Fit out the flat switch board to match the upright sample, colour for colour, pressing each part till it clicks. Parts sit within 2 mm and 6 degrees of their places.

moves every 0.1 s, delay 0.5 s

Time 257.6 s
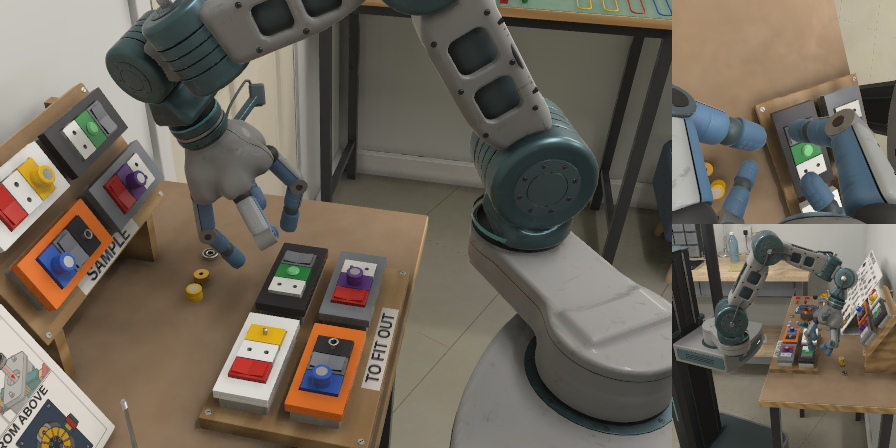C536 R477636425540591512530500404048t500467629i520500656m500534627r447500665e514548411

Rr507500497
hold
hold
hold
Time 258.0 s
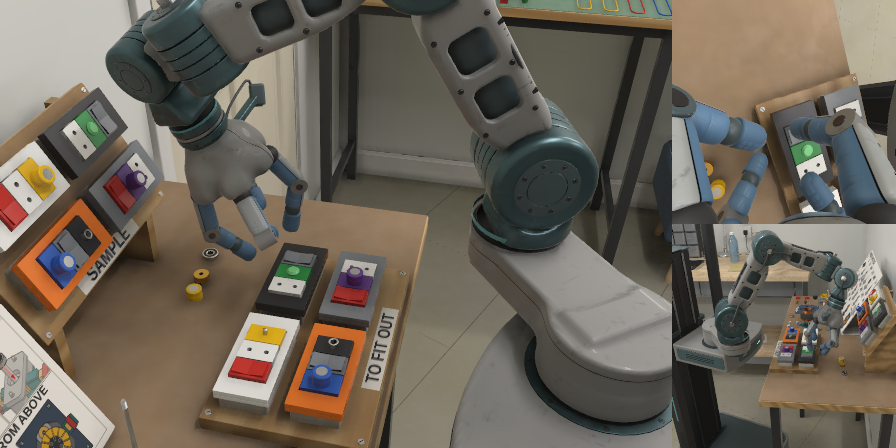C536 R477636425540591512530500404048t500467629i522500657m500534627r465500662e514548411

hold
R494502498500500502500
R486505496499500504500
R478509494497500509500
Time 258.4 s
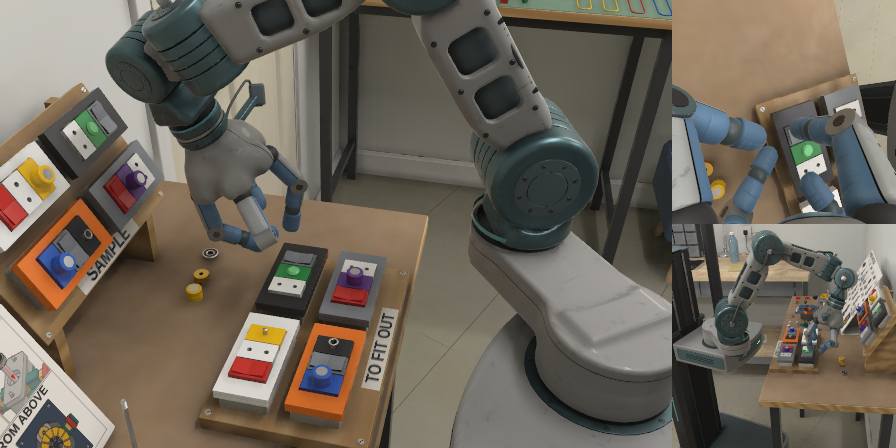C536 R477636425540591512530500404048t500467629i522500657m500534627r477500658e514548411

R473511492495500515500
R471512491494500519500
R470511490494501520500e516503511
R471511490494501518500
R475509492494500516500
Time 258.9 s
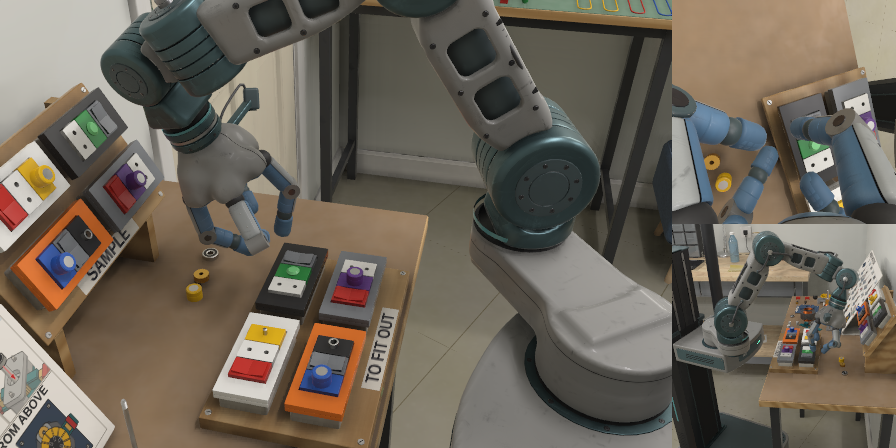C536 R473637423537592512530500404048t500467629i522500657m500534627r478500658e514549411

R480507494496500511500
R486506496497500506500
R492503497
R497501499
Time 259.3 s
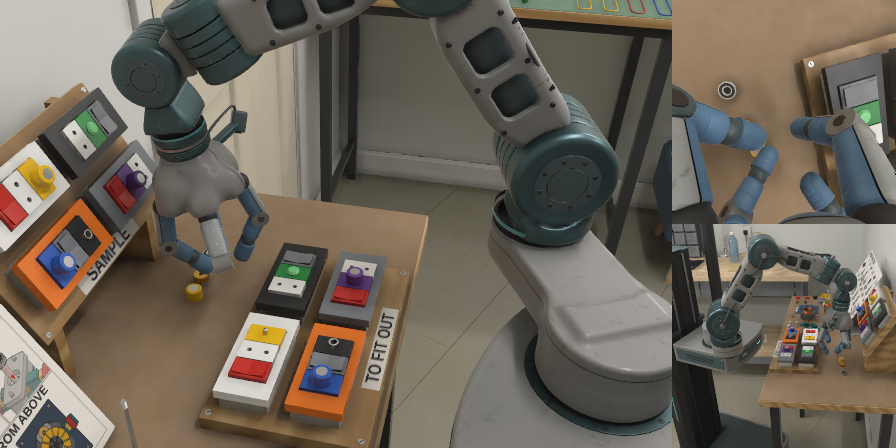C536 R460643419513599505529501404048t500467629i522500657m500534627r478500658e518550415

R500500500500500501500
R500500501
hold
R500502501
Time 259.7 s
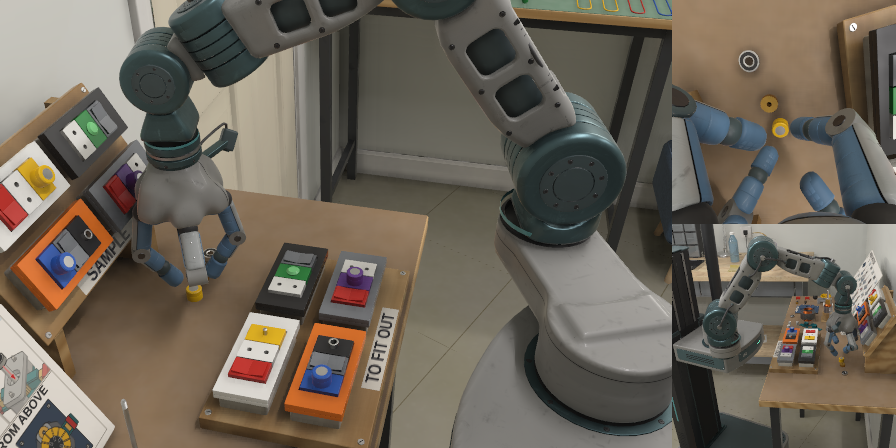C536 R453646417501600500529500404048t500467629i522500657m500534627r478500658e519551416

R500506502
R500509502
R499511502
R499511501
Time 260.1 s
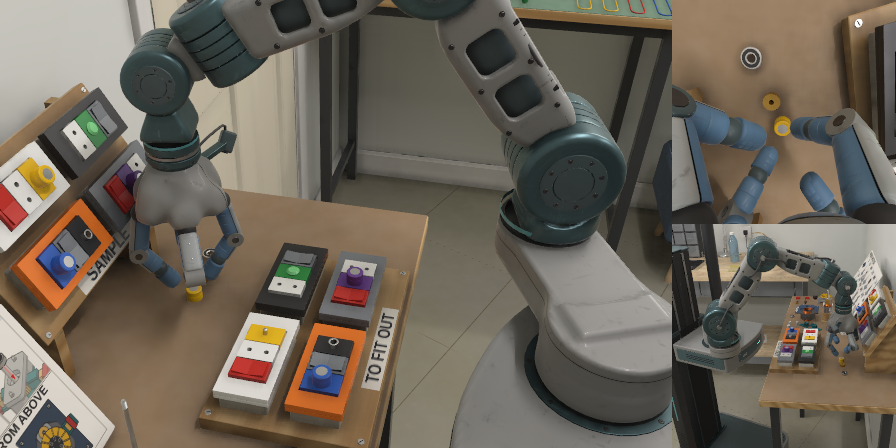C536 R452646417500600500529500404048t500467629i522500657m500534627r478500658e518552416

R500510500
R500507499
hold
R500501500
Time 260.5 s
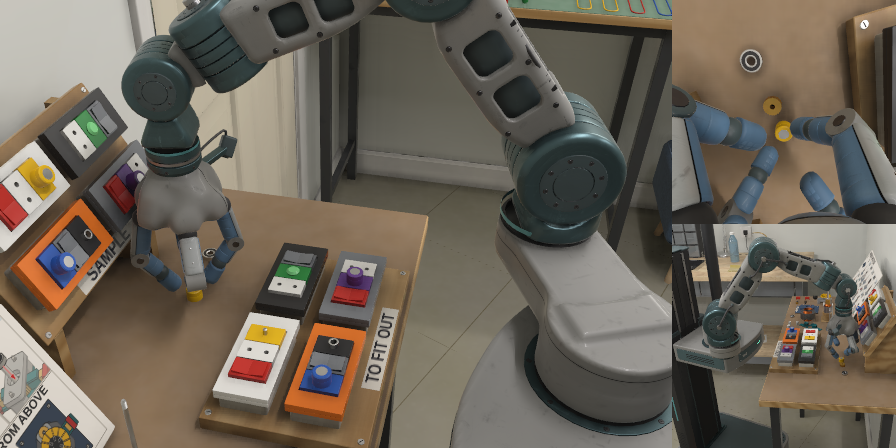C536 R452648417500600500529500404048t500467629i522500657m500534627r478500658e518552417

hold
hold
Ri497500500r503500500
hold
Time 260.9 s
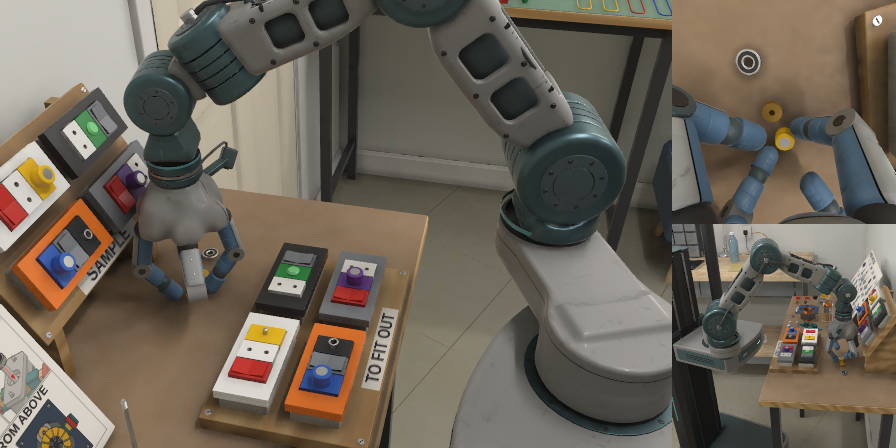C536 R452652417500600500529500404048t500467629i522500657m500534627r478500658e516553417

Rr503500500
Ri497500500r503500500
Ri497500500r503500500
Ri497500500r503500500
Ri497500500r503500500
Ri497500500r503500500
hold
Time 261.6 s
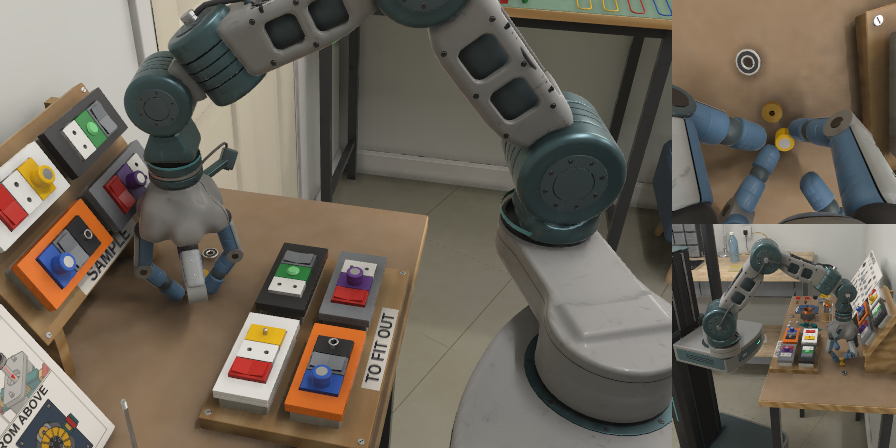C536 R452652417500600500529500404048t500467629i520500657m500534627r480500658e516553417

Ri497500500r503500500
hold
Ri497500500
hold
R502497498
R505491494500501500500
R512486487500505500500
R520482478500512500500
R525481471500517500500
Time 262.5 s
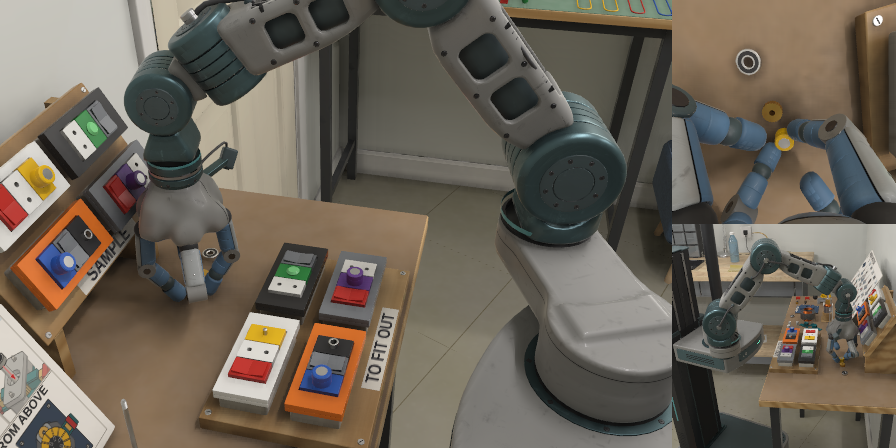C536 R452652417500600500529500404048t500467629i518500659m500534627r482500660e516553417

R528481467500519500500
R529482467500519499500
R529482467500519499500
R527483469499518499500
